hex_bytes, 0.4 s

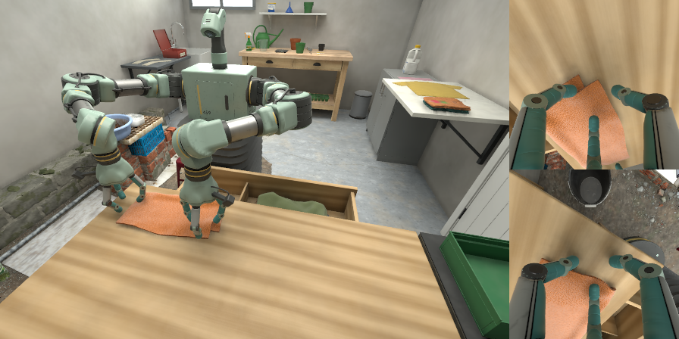R -393 489 538, 0 100 0, 24 0 97, 52, tips 0 -34 146, 30 17 147, -30 17 146. L -136 467 428, -5 100 -7, -4 -7 -100, 59, tips 0 38 147, 33 -19 147, -32 -19 147. Base. Camera 1358, 0 57 82, 100 -1 0

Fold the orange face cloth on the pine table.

8008008008008008009FE8008008008008008008008008008057F68A67F480B7E3932800800800800800800800800800800800800
